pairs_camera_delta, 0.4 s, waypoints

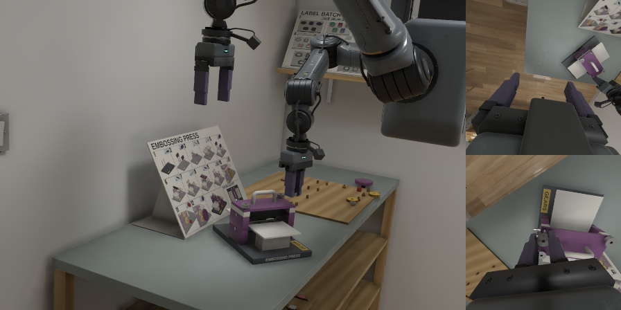R 174 105 1566, -7 97 23, -70 11 -70, 23. L -46 -132 1240, -8 97 23, 47 -16 87, 94. Base. Camera 1459, 8 -97 -23

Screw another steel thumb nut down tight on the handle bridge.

R: position x=-3 y=+8 z=-1 rotation rx=+0.1 ry=-1.4 rz=-0.2 grip=-23 | L: position x=+0 y=+0 z=+0 rotation rx=+0.1 ry=+0.0 rz=+0.0 | base forward=+0 left=+0 turn_left=+0.0
